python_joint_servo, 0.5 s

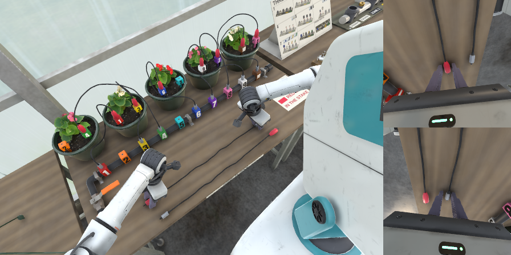R joints 84 53 -99 110 -108 96 -27, 413 -327 15, -2 -34 -94, 100 -8 0, 26. L joints 81 34 -94 100 -109 100 -28, 457 226 15, 3 35 -94, -100 8 0, 30. Torso joints 375. Base. Camera 133 165 813, 49 -28 -83, -63 -77 -12
right.servo_j([1.458, 0.931, -1.729, 1.925, -1.882, 1.672, -0.466])
right.gripper.move(0.026)
left.servo_j([1.405, 0.602, -1.647, 1.742, -1.906, 1.741, -0.494])
left.gripper.move(0.030)
torso.move(0.375)
base.move(0.000, 0.000, 0.000)

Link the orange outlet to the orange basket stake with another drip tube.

right.servo_j([1.456, 0.930, -1.731, 1.923, -1.884, 1.668, -0.466])
right.gripper.move(0.000)
left.servo_j([1.403, 0.603, -1.646, 1.738, -1.904, 1.733, -0.503])
left.gripper.move(0.000)
